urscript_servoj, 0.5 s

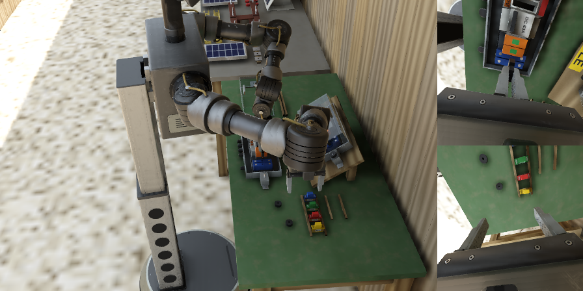R joints 102 54 -118 128 -71 -6 -102, 396 -352 226, 0 0 -100, 99 -12 0, 89. L joints 84 -7 -117 108 -67 -14 107, 340 -5 122, 0 1 -100, 99 -12 -1, 8. Torso joints 921. Base. Camera -2 -1370 1329, 9 76 -65, 98 -17 -5
servoj([1.7729, 0.9508, -2.0609, 2.2328, -1.2409, -0.1033, -1.7816]) # right
rq_move(48) # right
servoj([1.4592, -0.1236, -2.0372, 1.8928, -1.1743, -0.2385, 1.8694]) # left
rq_move(237) # left
set_torso([0.921])
set_base([0.000, 0.000, 0.0000])

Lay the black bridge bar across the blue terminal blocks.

servoj([1.7698, 0.9510, -2.0617, 2.2302, -1.2385, -0.1056, -1.7846]) # right
servoj([1.3895, -0.1206, -2.0464, 1.8327, -1.1752, -0.2868, 1.8141]) # left
rq_move(255) # left
set_torso([0.922])
set_base([0.000, 0.000, 0.0003])
